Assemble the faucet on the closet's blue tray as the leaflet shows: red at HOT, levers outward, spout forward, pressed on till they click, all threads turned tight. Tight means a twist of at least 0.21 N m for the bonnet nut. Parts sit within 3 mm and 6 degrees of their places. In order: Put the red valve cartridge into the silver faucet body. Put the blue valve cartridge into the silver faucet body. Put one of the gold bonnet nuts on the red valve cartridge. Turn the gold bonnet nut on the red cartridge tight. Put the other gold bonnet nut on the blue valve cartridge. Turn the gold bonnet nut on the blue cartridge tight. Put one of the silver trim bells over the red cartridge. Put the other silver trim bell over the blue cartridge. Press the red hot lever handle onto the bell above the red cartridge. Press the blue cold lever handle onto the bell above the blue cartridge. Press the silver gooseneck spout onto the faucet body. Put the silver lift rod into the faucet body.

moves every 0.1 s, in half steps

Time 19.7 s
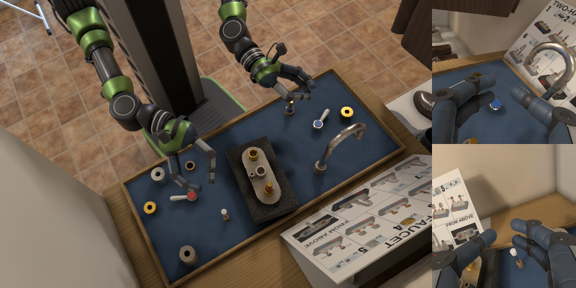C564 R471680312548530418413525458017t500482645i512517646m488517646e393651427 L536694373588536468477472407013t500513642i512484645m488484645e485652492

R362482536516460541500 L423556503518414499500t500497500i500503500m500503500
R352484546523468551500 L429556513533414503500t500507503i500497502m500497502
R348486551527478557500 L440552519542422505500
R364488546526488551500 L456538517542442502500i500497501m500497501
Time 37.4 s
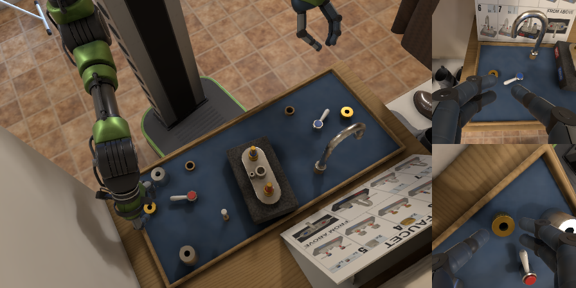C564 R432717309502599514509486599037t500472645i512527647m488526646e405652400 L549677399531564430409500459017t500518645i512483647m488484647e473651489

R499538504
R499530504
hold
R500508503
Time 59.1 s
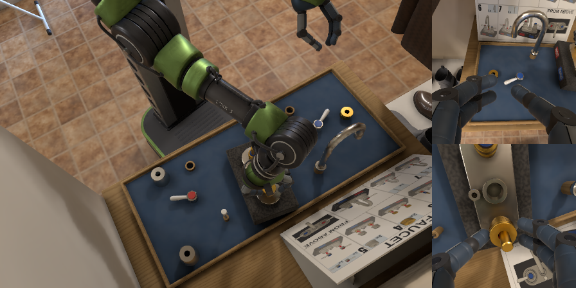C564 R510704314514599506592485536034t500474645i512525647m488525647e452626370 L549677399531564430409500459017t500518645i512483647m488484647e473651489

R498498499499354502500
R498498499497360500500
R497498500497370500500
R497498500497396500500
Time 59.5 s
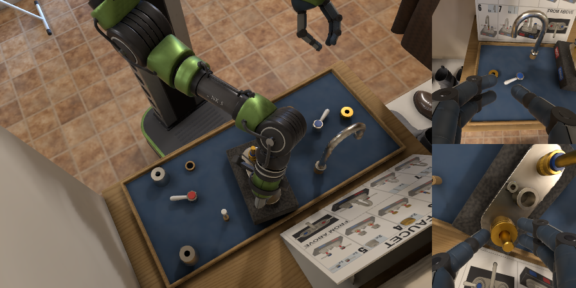C564 R510704314505599514539485591034t500474645i512525647m488525647e446633376 L549677399531564430409500459017t500518645i512483647m488484647e473651489

R497498500498436499500
R498498499498470499500
hold
hold
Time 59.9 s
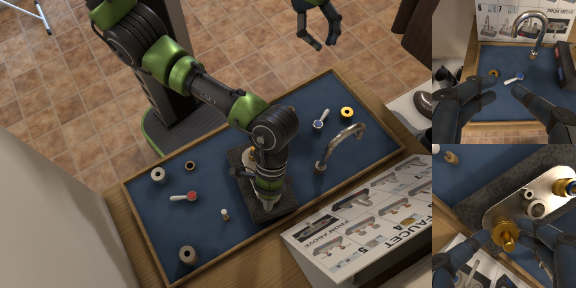C564 R510704314502599514513486598034t500474645i512525647m488525647e444635377 L549677399531564430409500459017t500518645i512483647m488484647e473651489

hold
R498500503t500504500i500494499m500495499
hold
Rt500504501i500494500m500495500
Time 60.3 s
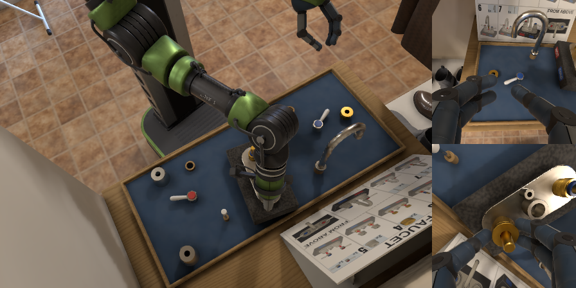C564 R510704314502599514512486598028t500477646i512522647m488522646e444635377 L549677399531564430409500459017t500518645i512483647m488484647e473651489

Rt500499500i500500499m500496500
Rt500502499i500498499m500499500
Rt500506498i500495498m500497499
Rt500510497i500492498m500495498
Rt500508498i500493499m500496499
Rm500496499
Ri500493498m500495499
R499498502500506500500
R496498502500536500500t500508498
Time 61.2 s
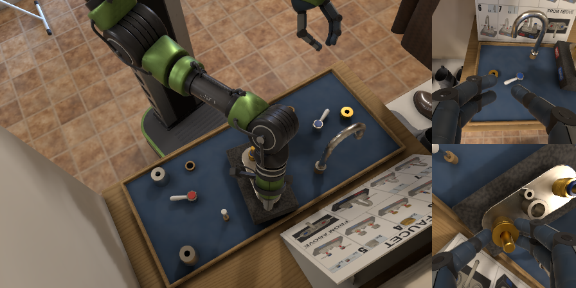C564 R510704314502599514513486598026t500478645i512521647m488520646e444635377 L549677399531564430409500459017t500518645i512483647m488484647e473651489

R496498502500572500500i500493498m500495498
R495498503500606500500
R496498505500628500500
R496498505500638500500t500509497i500493498
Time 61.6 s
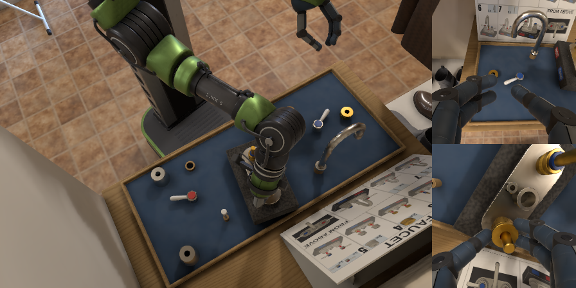C564 R510704314509599512558486580025t500478645i512520646m488520646e448632375 L549677399531564430409500459017t500518645i512483647m488484647e473651489

R496498505499644502500t500510497m500494498
R496498505500644503500i500493498
R498498506502646501500
R498498506502646501500
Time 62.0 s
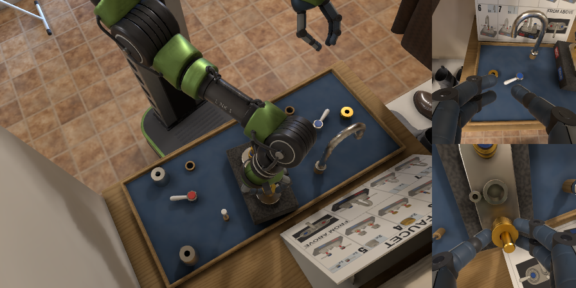C564 R509704314514599502598486514025t500478645i512520646m488519646e453625369 L549677399531564430409500459017t500518645i512483647m488484647e473651489

R499498504502646501500
R501498506502646501500
R501498506501644498500
R502498504501646498500
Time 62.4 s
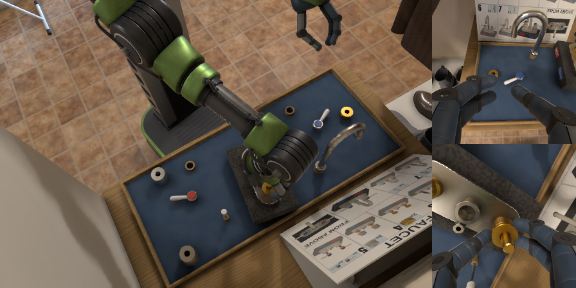C564 R509704315511599492583486447025t500478645i512520646m488519646e455619364 L549677399531564430409500459017t500518645i512483647m488484647e473651489

R502498504501646498500
R503498502501646498500
R503498502501646498500
R504498501502646497500
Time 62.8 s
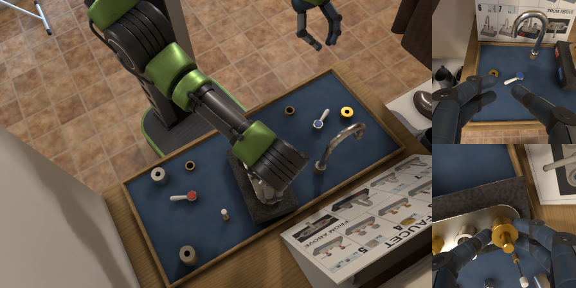C564 R510704315500599485509485402025t500478645i512520646m488519646e451623363 L549677399531564430409500459017t500518645i512483647m488484647e473651489

R504498501501646496500
R503498500500646497500
R503498500500646497500
R501498498500646497500
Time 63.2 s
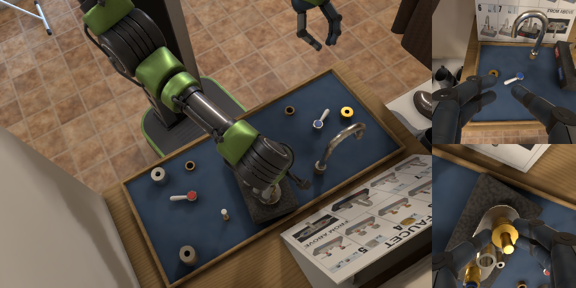C564 R510704315489599489434485426025t500478645i512519646m488520646e444630368 L549677399531564430409500459017t500518645i512483647m488484647e473651489

R501498498500644497500
R501498498500644497500
R500498500498644499500
R498498499498636499500
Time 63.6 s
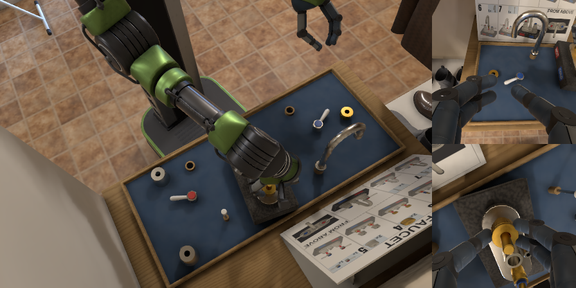C564 R510704314485599499402485487025t500478645i512519646m488520646e439636374 L549677399531564430409500459017t500518645i512483647m488484647e473651489

R498498499498620499500
R500498500497584498500
hold
R499498502498518499500
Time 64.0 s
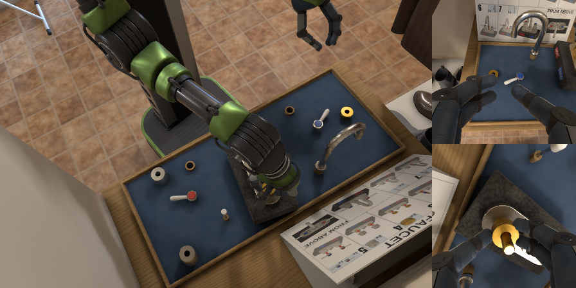C564 R510704314488599507414486548025t500478645i512520646m488520646e438638377 L549677399531564430409500459017t500518645i512483647m488484647e473651489

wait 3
Rt500505498i500496499m500496499
Rt500499500i500499500m500499500
Rt500498500i500501500m500502500
Rt500497500i500503500m500503500
hold
hold
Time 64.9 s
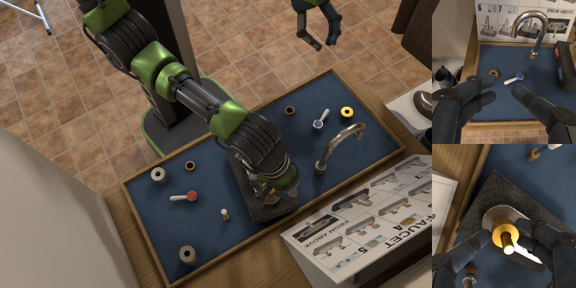C564 R510704314488599507415486550031t500475645i512523647m488523646e438638377 L549677399531564430409500459017t500518645i512483647m488484647e473651489

R500498503500480500500
R499498504500444500500
R499498504500406500500
R498500503500378500500
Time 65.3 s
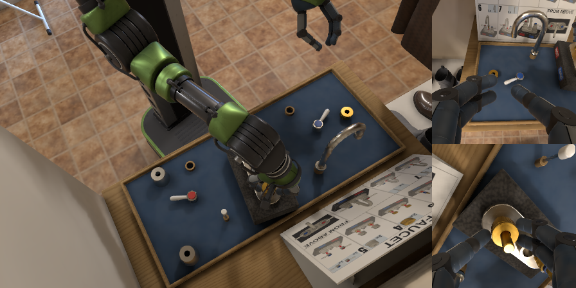C564 R510704315486599504405485528032t500475645i512523647m488523646e438638376 L549677399531564430409500459017t500518645i512483647m488484647e473651489

R498500503501362498500i500501500m500501500
R499498504501354498500i500502500
R499496504501350498500t500499500
R499498504501348498500i500501500
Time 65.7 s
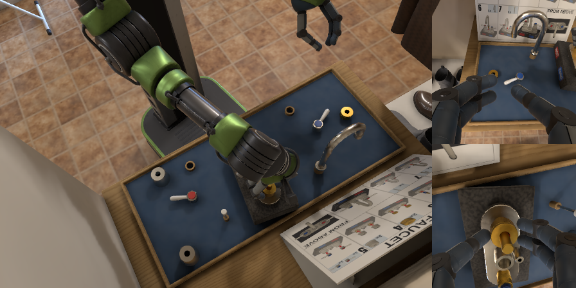C564 R510704315486599494409485462033t500475645i512524647m488524646e441634371 L549677399531564430409500459017t500518645i512483647m488484647e473651489

R498498503503348500500
R498496503503350500500
R496496505503350500500
R496496505503350500500m500501500
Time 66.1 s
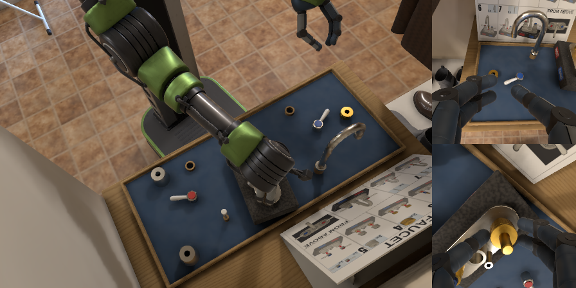C564 R510704315497599485478485404034t500474645i512525647m488524646e448626365 L549677399531564430409500459017t500518645i512483647m488484647e473651489

R495496503503350500500
R496496502502350501500
R495496503502350501500
R496496502500350503500
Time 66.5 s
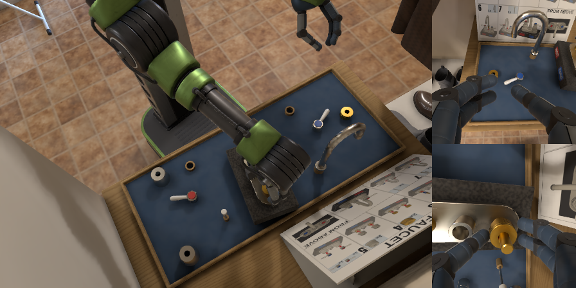C564 R510704314508599487549485414035t500474645i512525647m488525646e454620363 L549677399531564430409500459017t500518645i512483647m488484647e473651489

R494496501500350503500
R494498501500350503500
R494498501500350503500
R497498500499350502500
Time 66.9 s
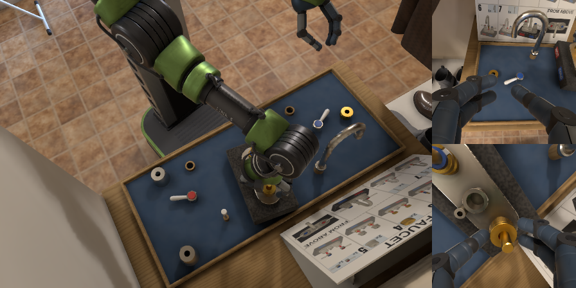C564 R510704314515599499598485489035t500473645i512525647m488525646e455622366 L549677399531564430409500459017t500518645i512483647m488484647e473651489

R498498499499348502500
R498498499499348502500
R498498499499350502500
R497498500499350502500
